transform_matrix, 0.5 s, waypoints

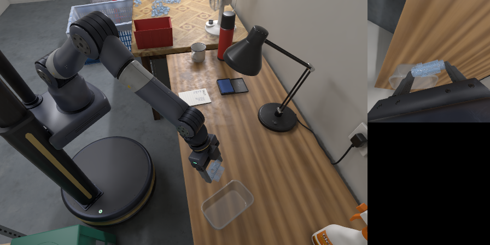R 144 -664 836, 6 -40 -92, 99 13 1, 79. Camera -181 -812 1520, 49 40 -77, 60 -80 -3
matrix: -0.117 0.991 0.060 0.144 0.908 0.131 -0.399 -0.664 -0.403 0.008 -0.915 0.836; gripper: 0.079

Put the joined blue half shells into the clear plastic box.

matrix: 0.164 0.984 -0.066 0.098 0.899 -0.177 -0.400 -0.733 -0.405 0.006 -0.914 0.865; gripper: 0.070
